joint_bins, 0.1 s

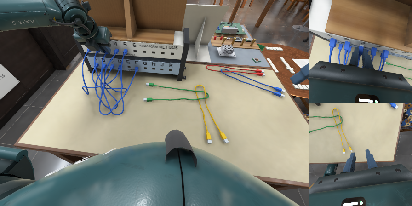R joints 117 72 -90 120 104 -100 40, 378 -299 262, 17 3 -98, 18 -98 0, 31. L joints 109 53 -113 97 -104 59 -129, 589 287 160, 54 0 -84, 1 -100 0, 13. Torso joints 343. Base. Head 8 52. Camera 102 11 464, 61 9 -79, 14 -99 0

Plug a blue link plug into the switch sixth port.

128 128 128 128 128 128 128 72 127 127 128 126 129 128 127 0 128 128 128 128 128 128
